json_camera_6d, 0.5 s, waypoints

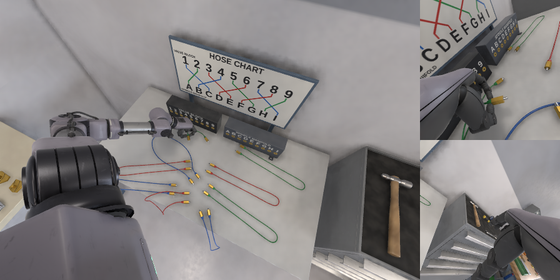R 364 477 427, 50 33 80, 67 -73 -12, 96, tips 15 -12 123, 26 105 124, 5 106 125, -16 106 122, -40 102 103. L -117 -22 957, 6 56 83, -88 42 -23, 1, tips 15 -34 108, 22 -55 109, 5 -45 63, -12 -43 57, -28 -40 51. Base. Head 62 62. Camera 896, 0 -47 -88
{"right": {"position": [0.364, 0.477, 0.427], "rotation": [-0.550, -0.597, 0.584, 0.672, -0.732, -0.115], "gripper": 0.096, "thumb": [0.015, -0.012, 0.123], "index": [0.026, 0.105, 0.124], "middle": [0.005, 0.106, 0.125], "ring": [-0.016, 0.106, 0.122], "little": [-0.040, 0.102, 0.103]}, "left": {"position": [-0.117, -0.022, 0.957], "rotation": [0.475, 0.713, -0.515, -0.878, 0.422, -0.225], "gripper": 0.001, "thumb": [0.015, -0.034, 0.108], "index": [0.022, -0.055, 0.109], "middle": [0.005, -0.045, 0.063], "ring": [-0.012, -0.043, 0.057], "little": [-0.028, -0.040, 0.051]}, "base": [0.000, 0.000, 0.000], "head": [1.078, 1.083]}

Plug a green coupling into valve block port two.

{"right": {"position": [0.364, 0.477, 0.427], "rotation": [-0.550, -0.597, 0.584, 0.672, -0.732, -0.115], "gripper": 0.096, "thumb": [0.015, -0.012, 0.123], "index": [0.026, 0.105, 0.124], "middle": [0.005, 0.106, 0.125], "ring": [-0.016, 0.106, 0.122], "little": [-0.040, 0.102, 0.103]}, "left": {"position": [-0.138, -0.026, 0.955], "rotation": [0.709, 0.466, -0.530, -0.703, 0.526, -0.478], "gripper": 0.000, "thumb": [0.017, -0.041, 0.105], "index": [0.022, -0.050, 0.106], "middle": [0.005, -0.045, 0.063], "ring": [-0.012, -0.043, 0.056], "little": [-0.027, -0.040, 0.051]}, "base": [0.000, -0.001, 0.000], "head": [1.071, 1.084]}
